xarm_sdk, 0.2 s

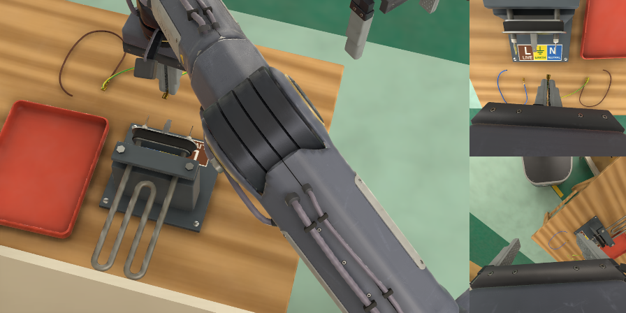R 444 -30 313, 0 0 -100, 0 100 0, 110. L 657 147 97, 0 0 -100, 84 54 0, 3. Camera 100 508 1012, 38 -34 -86, -61 -79 5
right.set_servo_cartesian([444.4, -29.7, 313.2, -180.0, -0.1, 180.0])
right.set_gripper_position(850)
left.set_servo_cartesian([656.5, 146.5, 97.4, 180.0, 0.0, 122.9])
left.set_gripper_position(23)

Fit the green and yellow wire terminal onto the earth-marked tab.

right.set_servo_cartesian([444.6, -29.8, 313.2, -180.0, -0.1, 180.0])
left.set_servo_cartesian([635.8, 154.6, 108.9, 179.9, 0.1, 127.4])
left.set_gripper_position(1)
